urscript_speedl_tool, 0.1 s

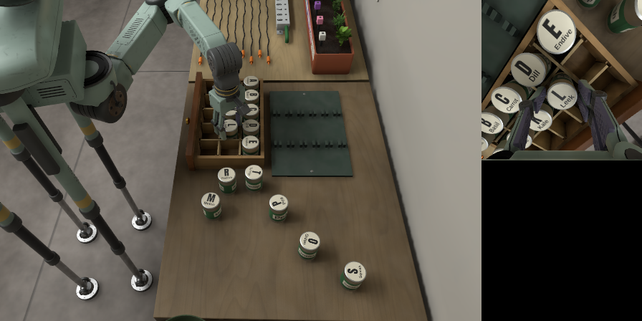R -60 854 729, -1 100 0, -78 0 -63, 57. Base. Camera 930, -3 82 58, 100 3 0

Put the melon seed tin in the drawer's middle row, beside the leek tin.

speedl(in_tool([0.000, 0.000, -0.040, 0.00, 0.00, 0.00]), a=5)
rq_move(124)
set_base([0.000, 0.000, 0.00])
